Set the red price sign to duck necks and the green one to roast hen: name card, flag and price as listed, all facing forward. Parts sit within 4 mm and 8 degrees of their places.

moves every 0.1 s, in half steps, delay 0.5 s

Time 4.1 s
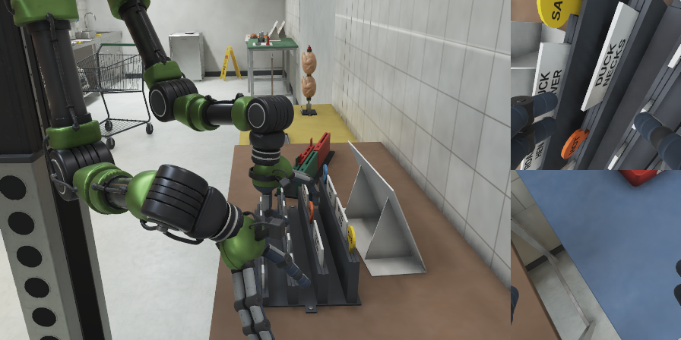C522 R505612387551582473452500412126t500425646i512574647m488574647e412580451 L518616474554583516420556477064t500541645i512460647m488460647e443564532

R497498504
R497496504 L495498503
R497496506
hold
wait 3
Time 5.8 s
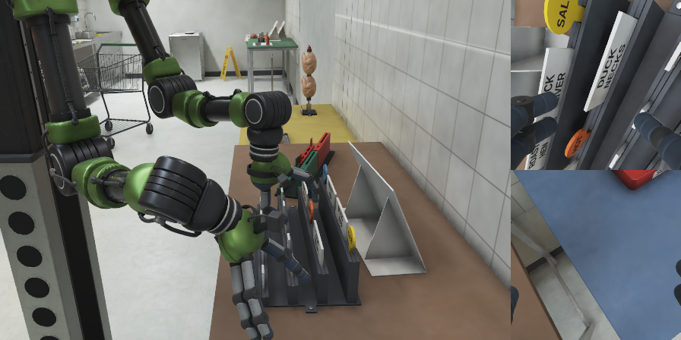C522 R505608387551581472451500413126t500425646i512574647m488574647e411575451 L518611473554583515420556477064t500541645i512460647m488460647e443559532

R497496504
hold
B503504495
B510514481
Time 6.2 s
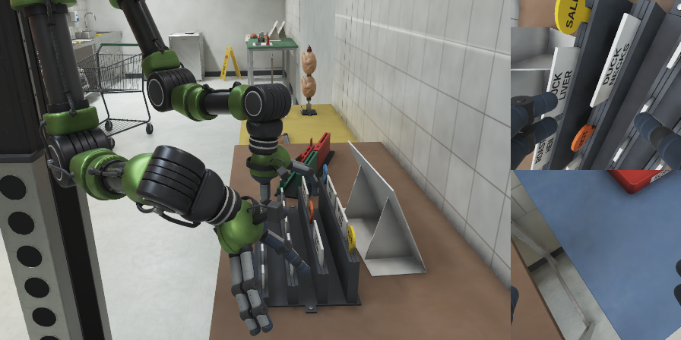C522 R505606387551581472451500413126t500425646i512574647m488574647e411573451 L518609473554583515420556477064t500541645i512460647m488460647e443558532

B520527463
B528537449
B533543442
B534543441
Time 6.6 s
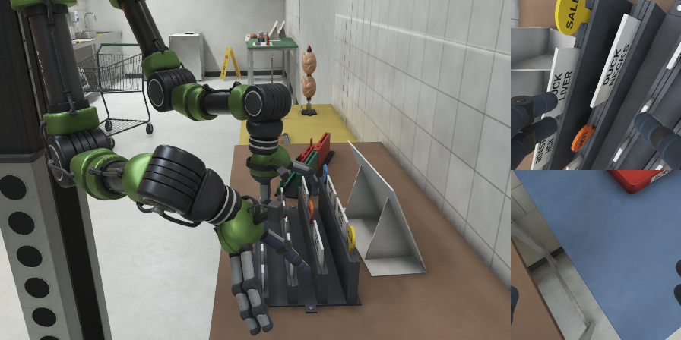C522 R505606387551581472451500413126t500425646i512574647m488574647e411573452 L518609473554583515420556478064t500541645i512460647m488460647e443558532

B530539447
B522529461
B511515478
R487500492
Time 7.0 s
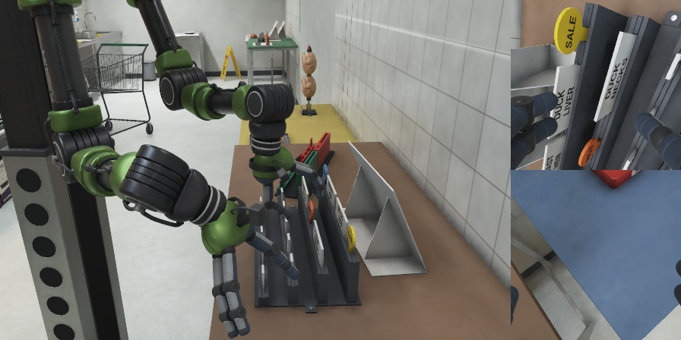C522 R497605386546581465440500420126t500425646i512574647m488574647e413573462 L522609469556583508418556488064t500541645i512460647m488460647e455558538

hold
hold
hold
hold
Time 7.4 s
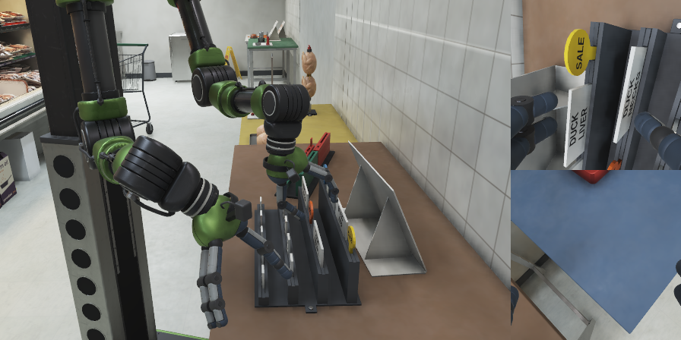C522 R493605387541582459431499428126t500425646i512574647m488574647e417573471 L528609467556583501417556498064t500541645i512460647m488460647e468558541

hold
hold
hold
hold
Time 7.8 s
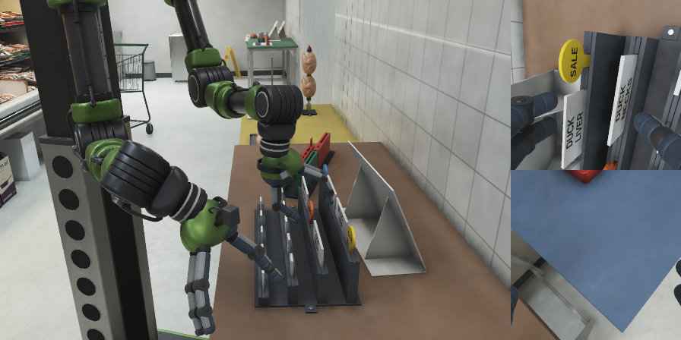C522 R490606384542581460431500428126t500425646i512574647m488574647e417573471 L524609464557582501418557498064t500541645i512460647m488460647e467558541

hold
hold
hold
hold
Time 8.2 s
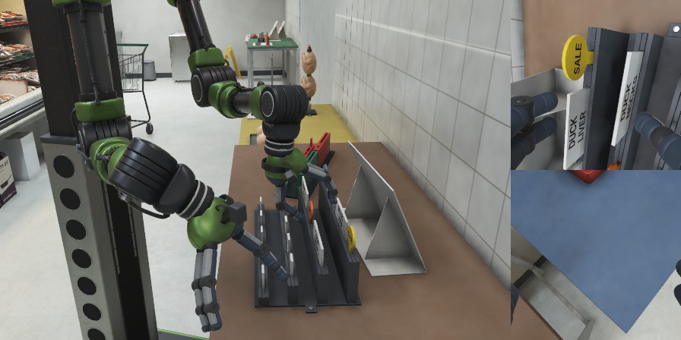C522 R492605385542582460431499428126t500425646i512574647m488574647e417573471 L526609466556583501417556498064t500541645i512460647m488460647e468558541

Lt500490500i500499500m500499500
Lt500495502
Lt500487498
Lt500486497i500499500m500499500
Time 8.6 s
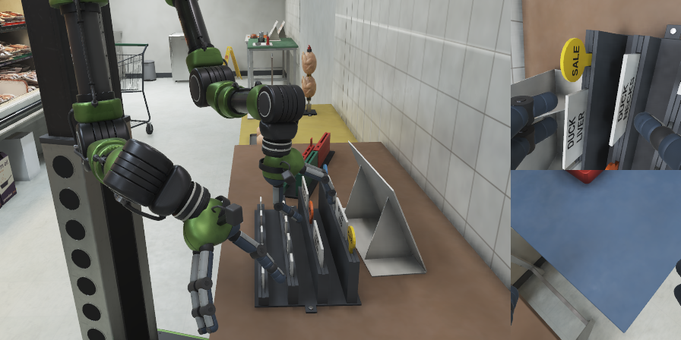C522 R491606385542581460431500428126t500425646i512574647m488574647e417573471 L525609465556583501417556498064t500541645i512460647m488460647e468558541

Lt500487497
Lt500489498
Lt500490498
Lt500490498
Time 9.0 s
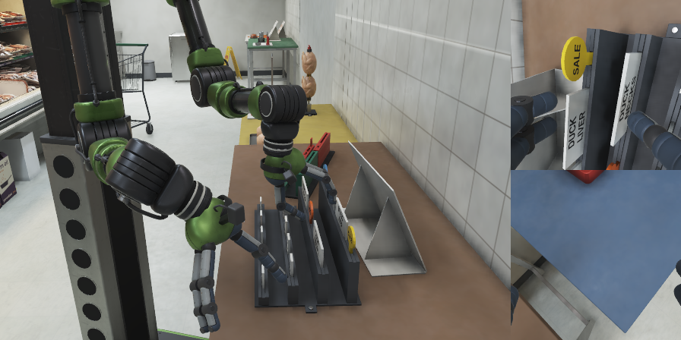C522 R492606385542581460431500428126t500425646i512574647m488574647e417573471 L526609465556583501417556498057t500533646i512460647m488460647e468558541

Lt500491498
Lt500491498
Lt500491497
Lt500491497
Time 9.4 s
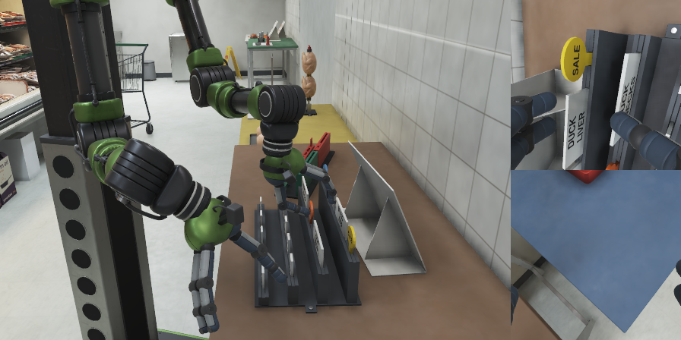C522 R492606385542581460431500428126t500425646i512574647m488574647e417573471 L526609465556583501417556498041t500518643i512459647m488459647e468558541

Lt500492497
Lt500492497
L501490496t500492497
L507476483t500492497
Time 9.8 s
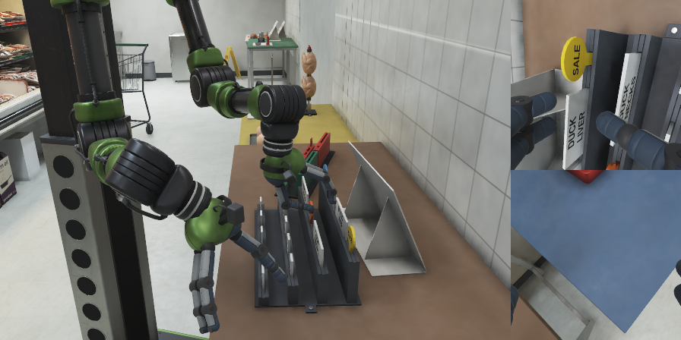C522 R492606385542581460431500428126t500425646i512574647m488574647e417573471 L526609465556583501417556498030t500506640i512459647m488459647e468558541

L509488473t500492497
R498498502 L509528473
L502562488500502500500
L492576511t500499499
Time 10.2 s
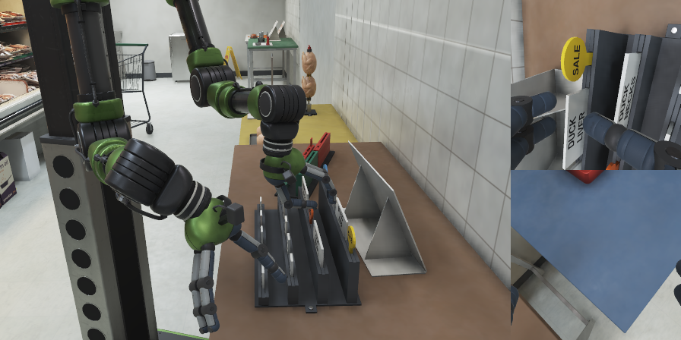C522 R492606385542581460431500428126t500425646i512574647m488574647e417573471 L526609465556583501417556498020t500496636i512459647m488459647e468558541

L487560524
L488538522
L491518515
hold
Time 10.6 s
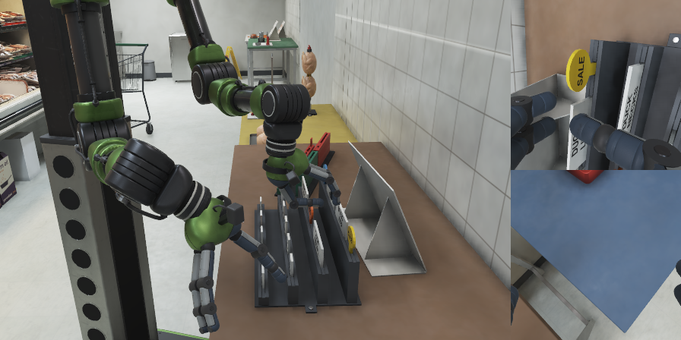C522 R491606385542581460431500428126t500425646i512574647m488574647e417573471 L527611461556583501417556498012t500489634i512459647m488459647e470555537

hold
hold
hold
L499498504
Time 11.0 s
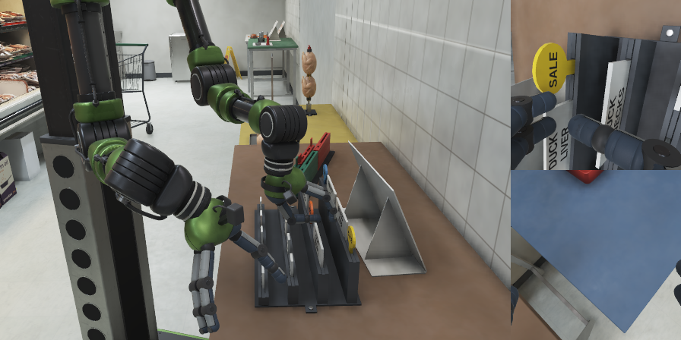C522 R491605385542581460431500428126t500425646i512574647m488574647e417573471 L526619463556583501417556499012t500488633i512459647m488459647e468557539

hold
hold
L499498506
hold
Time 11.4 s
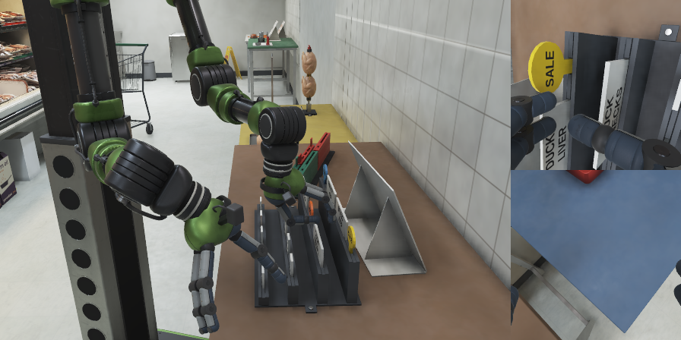C522 R492606385542581460431500428126t500425646i512574647m488574647e417573471 L526620463556583501417556499012t500488633i512459647m488459647e468557540

hold
hold
L495514503
L493528503
L489546504
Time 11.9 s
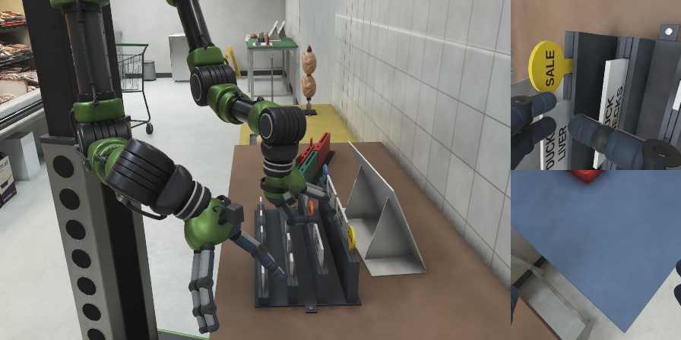C522 R491605385542581460431500428126t500425646i512574647m488574647e417573471 L526620464556583501417556499012t500488633i512459647m488459647e468557540

L489552502
L491554502
L495548503
L502540502
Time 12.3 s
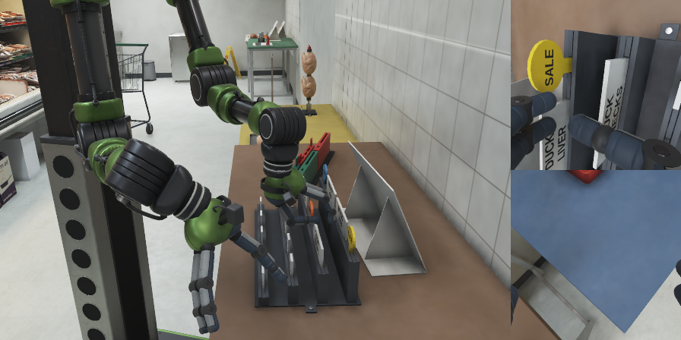C522 R491606385542581460431500428126t500425646i512574647m488574647e417573471 L525621464556583501417556499012t500488633i512459647m488459647e468557540

L506530503
hold
L504508503
hold
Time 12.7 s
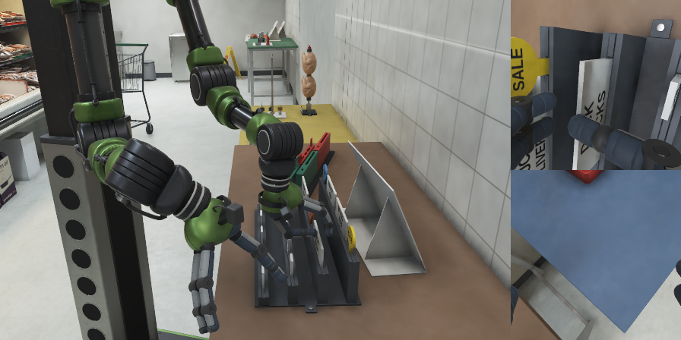C522 R491606385542581460431500428126t500425646i512574647m488574647e417573471 L524630464556583501417556499012t500488633i512459647m488459647e468557539

hold
hold
hold
hold
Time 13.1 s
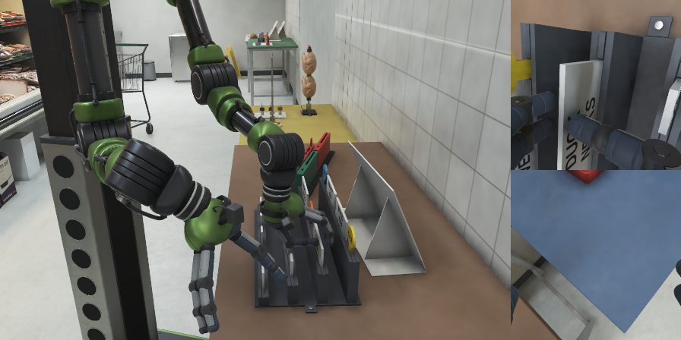C522 R492606385542581460431500428126t500425646i512574647m488574647e417573471 L525634464556583501417556499012t500488633i512459647m488459647e469556538

hold
L498498502
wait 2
Li500507500m500507500
Li500504502m500504502
Li500504502m500504502
Li500504502m500504502
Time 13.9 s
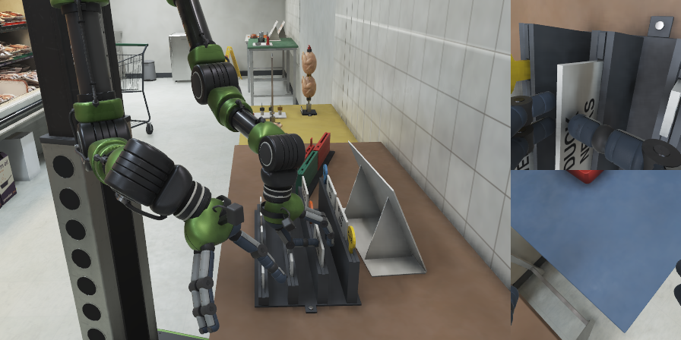C522 R491606385542581460431500428126t500425646i512574647m488574647e417573471 L525634464556583501417556499012t500488633i512459647m488459647e469555538

Li500505501m500505501
Li500506500m500506500
Li500507500m500507500
Li500507500m500507500
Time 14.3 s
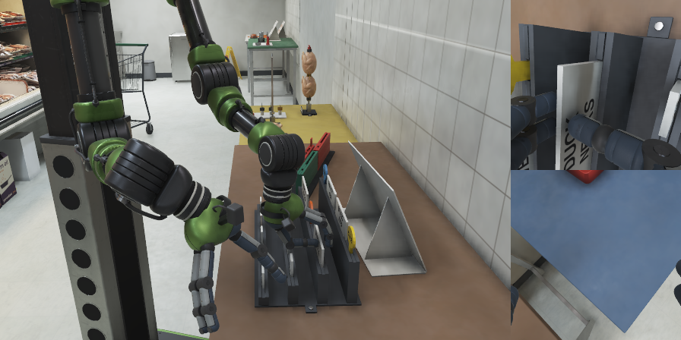C522 R491606385542581460431500428126t500425646i512574647m488574647e417573471 L525634464556583501417556499008t500488633i512463648m488463648e469555537

Li500506500m500506500
Li500507500m500507500
Li500507500m500507500
Li500507499m500507499
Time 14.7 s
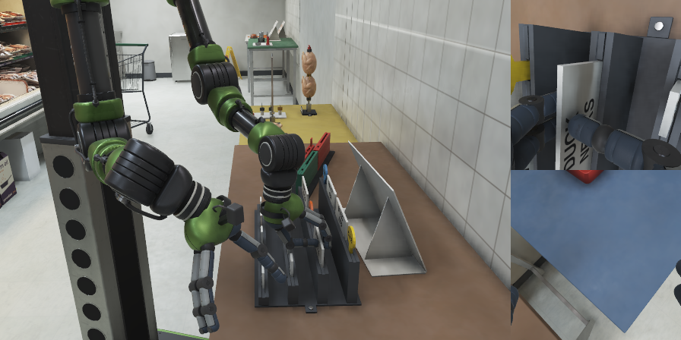C522 R491606385542581460431500428126t500425646i512574647m488574647e417573471 L525634464556583501417556499003t500488633i512469649m488469649e469555537

Lt500499500i500507499m500507499
hold
L500490502t500497499
L499470504t500496498
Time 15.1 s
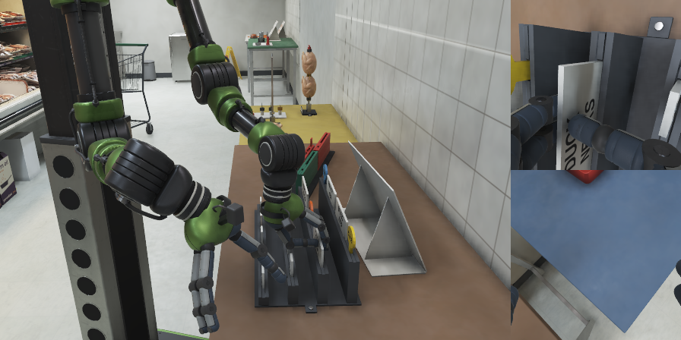C522 R491606385542581460431500428126t500425646i512574647m488574647e417573471 L525634464556583501417556499000t500489633i512475649m488475649e469555537

L500442508500500498500
L503410517501502492500
L509394540502502488500
L516392568501504484500
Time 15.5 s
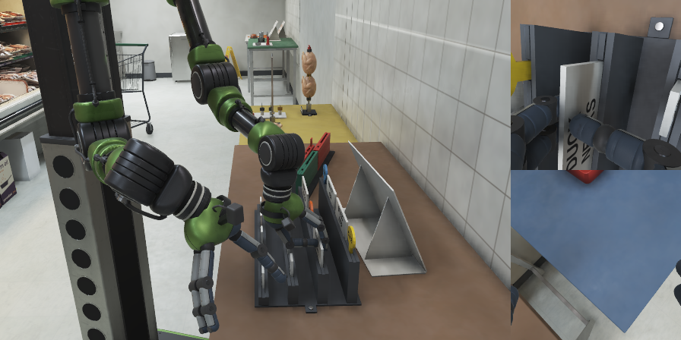C522 R491606385542581460431500428126t500425646i512574647m488574647e417573471 L525634464556583501417556499000t500489634i512477650m488477650e469555538

L522404598501504484500
L528420619503506486500
L530438632502506488500
L533452640504506491500
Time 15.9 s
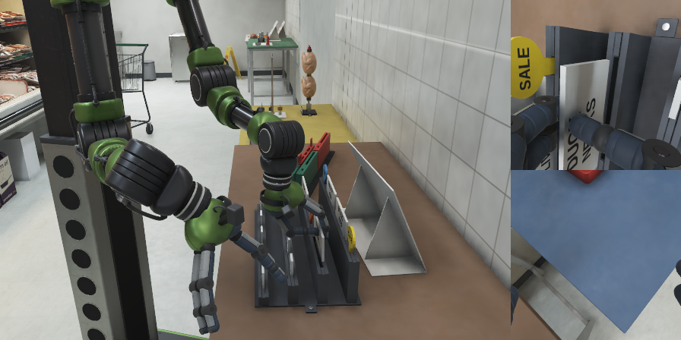C522 R492606385542582460431500428126t500425646i512574647m488574647e417573471 L526623466558581500419558500000t500489634i512477650m488477650e467559542

L532464644503506493500
L530472646503506493500
L527480648503506494500
L525484649503506494500
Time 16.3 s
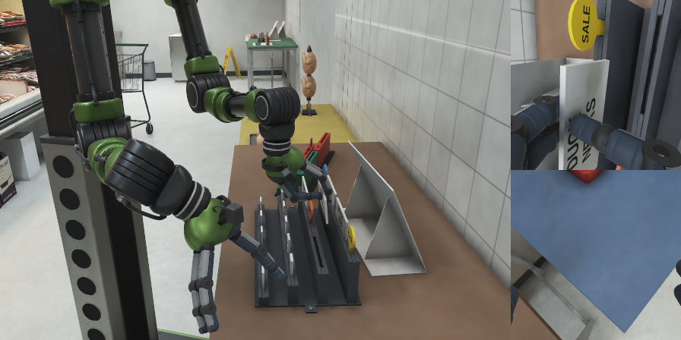C522 R491605385542581460431500428126t500425646i512574647m488574647e417573471 L530609482564577499423564503000t500489634i512477650m488477650e462566555

L525488649503506496500
L525492649503506496500
L525494649502506498500
L523496651502506498500
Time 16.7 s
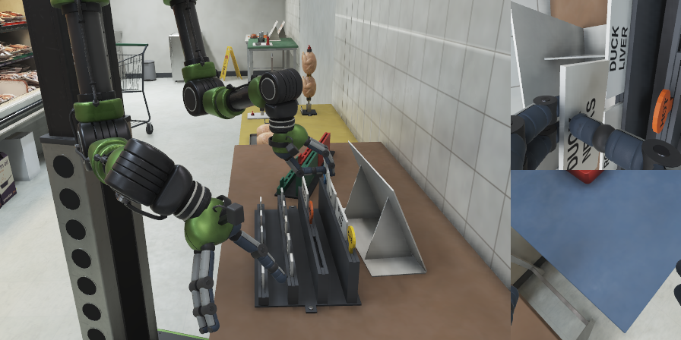C522 R492606385542581460431500428126t500425646i512574647m488574647e417573471 L535604504567574497426567506000t500489634i512477650m488477650e457571569

L521498650502506498500
L519498650502506500500
L519500650502506500500
L519500650502506500500
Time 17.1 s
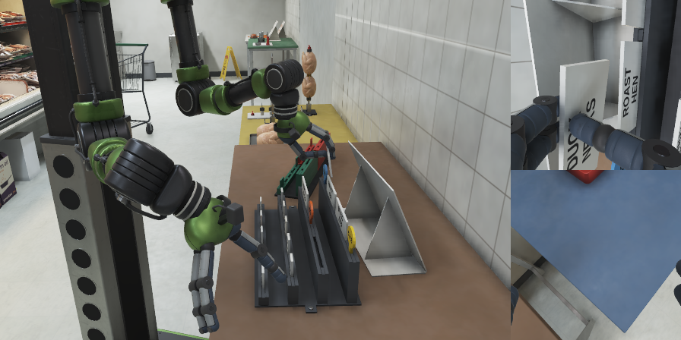C522 R491605385542581460431500428126t500425646i512574647m488574647e417573471 L539602528568573495427568510000t500489634i512477650m488477650e450573581

L519502650504506501500
L519502650504506501500
L517504650504506503500
L517506650
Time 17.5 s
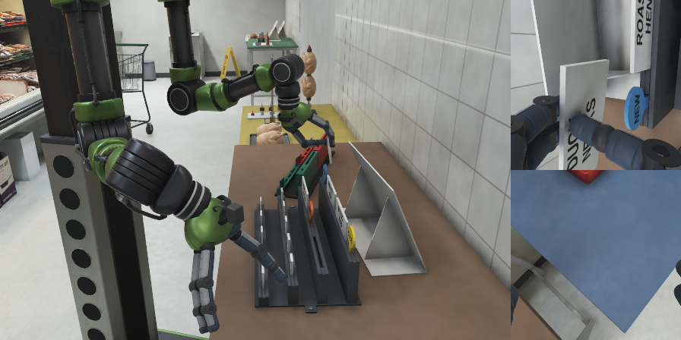C522 R491605385542581460431500428126t500425646i512574647m488574647e417573471 L543602551567574493427567513000t500489634i512477650m488477650e443574587

L515506649502506502500
L514506651504506503500
L514506651503506505500
L514506651503504505500
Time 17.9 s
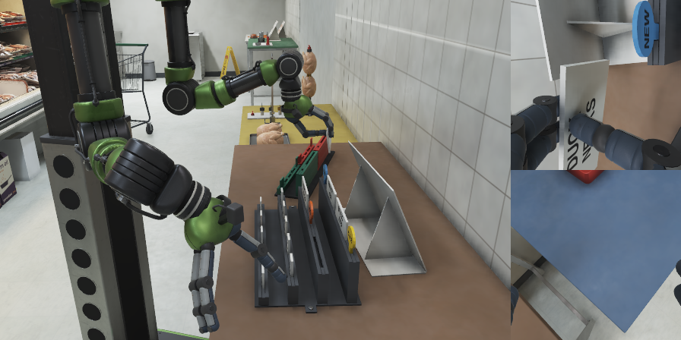C522 R491605385542581460431500428126t500425646i512574647m488574647e417573471 L545603575566574491427567517000t500489634i512477650m488477650e439574588

L514508651503504505500
L514510651503506505500
L514512651
L515512649503506505500
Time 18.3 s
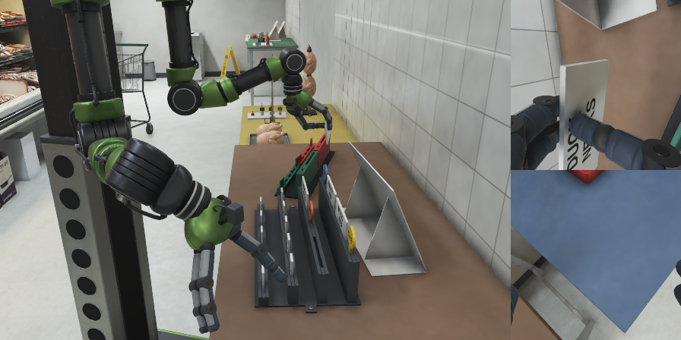C522 R491605385542581460431500428126t500425646i512574647m488574647e417573471 L548604598565576489427565520000t500489634i512477650m488477650e443574587

L513514649503504505500
L513516649503506505500
L513520647503504505500
L513524647503504505500
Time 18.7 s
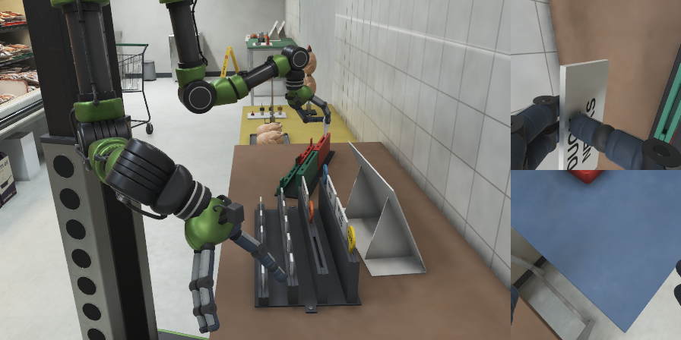C522 R492605385542581460431500428126t500425646i512574647m488574647e417573471 L550606622562577487426563523000t500489634i512477650m488477650e452573591

L512534643505504507500
L513546639505504507500
L511556616505504507500
L506562585505502507500
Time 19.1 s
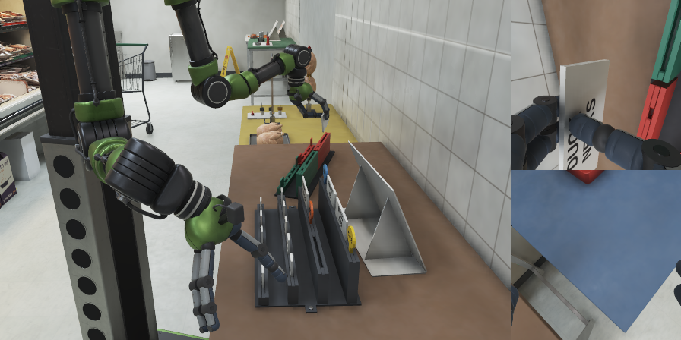C522 R492605385542581460431500428126t500425646i512574647m488574647e417573471 L553608645560579486425561526000t500489634i512477650m488477650e462571601

L503554551
L500536524503500505500
L498516510
hold
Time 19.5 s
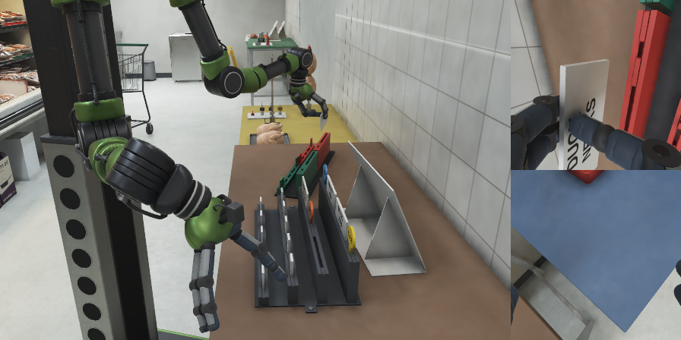C522 R492605385542581460431500428126t500425646i512574647m488574647e417573471 L555615667557581486424558529000t500489634i512477650m488477650e472565613

hold
hold
hold
hold
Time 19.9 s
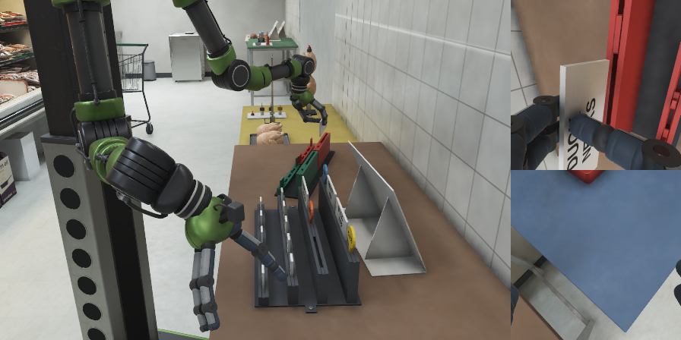C522 R492605385542581460431500428126t500425646i512574647m488574647e417573471 L555623674554583486422556530000t500489634i512477650m488477650e475563618

L498498498
L497498495
hold
hold
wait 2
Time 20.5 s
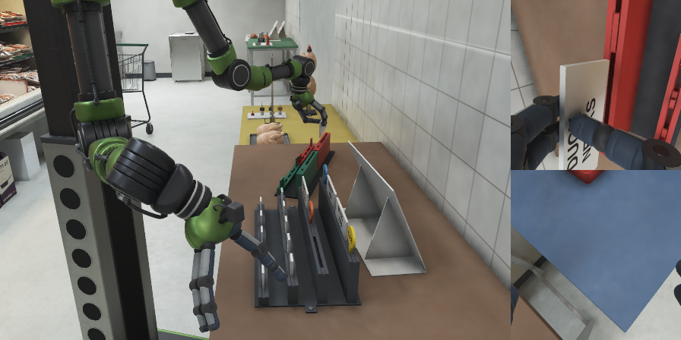C522 R492605385542581460431500428126t500425646i512574647m488574647e417573471 L555623674554583487422555530000t500489634i512477650m488477650e475563617

L502502498
L507506497502500500500
L507514497
L502522498
L498526500
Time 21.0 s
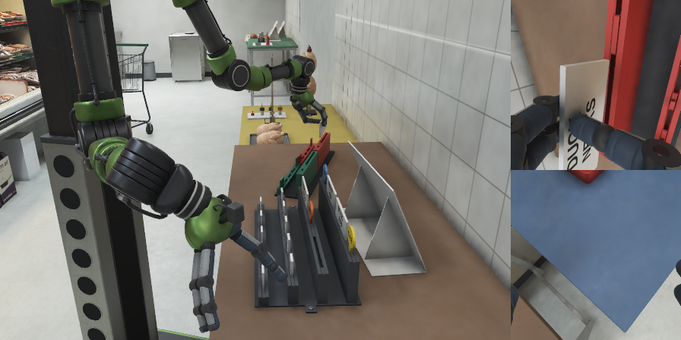C522 R492605385542581460431500428126t500425646i512574647m488574647e417573471 L555623673554583487422555530000t500489634i512477650m488477650e475563617

L498524500
L498518500
hold
L496506497
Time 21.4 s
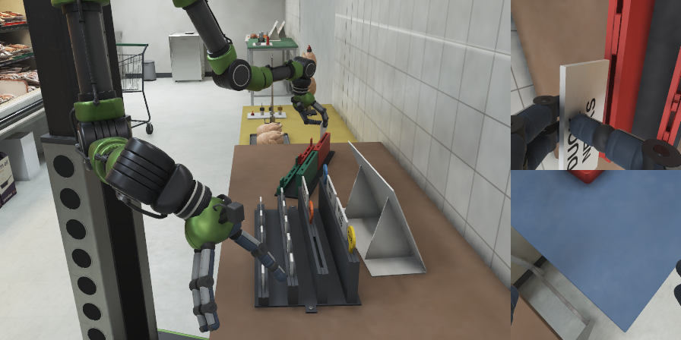C522 R492605385542581460431500428126t500425646i512574647m488574647e417573471 L556625673554583487422555530000t500489634i512477650m488477650e476563617

L495500495
L495500493
L495498493
L497498495498500500500
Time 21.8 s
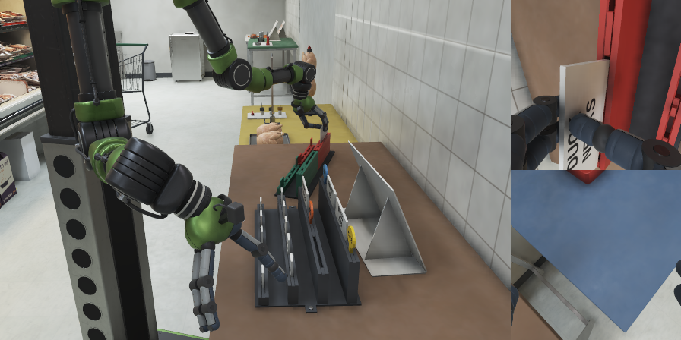C522 R492605385542581460431500428126t500425646i512574647m488574647e417573471 L556629673554583487422555530000t500489634i512477650m488477650e476562618

L496500499496500501500
L498502502493500503500
L500504502491500502500
L500506502491500502500
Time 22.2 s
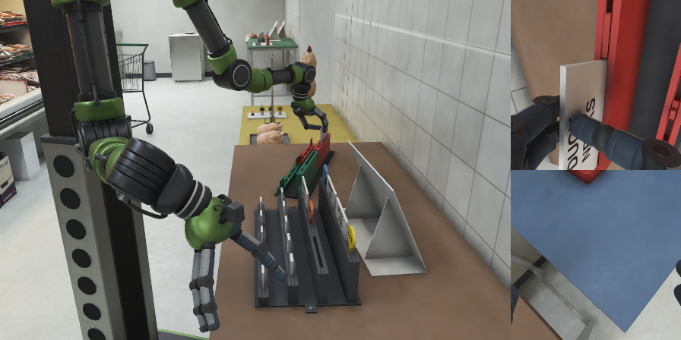C522 R492605385542581460431500428126t500425646i512574647m488574647e417573471 L556629672554583487422555531000t500489634i512477650m488477650e476563617

L498506502
L498508502
L498510502
L498508502
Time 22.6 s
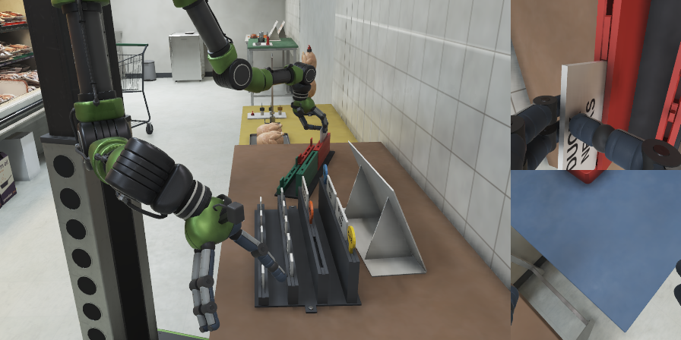C522 R492605385542581460431500428126t500425646i512574647m488574647e417573471 L556629673553583485422555529000t500489634i512477650m488477650e477562618

L498506502
hold
hold
hold
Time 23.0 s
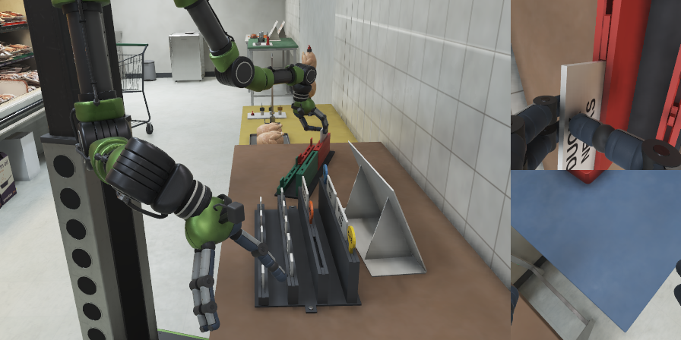C522 R492605385542581460431500428126t500425646i512574647m488574647e417573471 L556631673552583483421555528000t500489634i512477650m488477650e478561620

Lt500499498i500493500m500493500
Li500491501m500491501
Lt500499497i500490501m500490501
Lt500500499i500493500m500493500
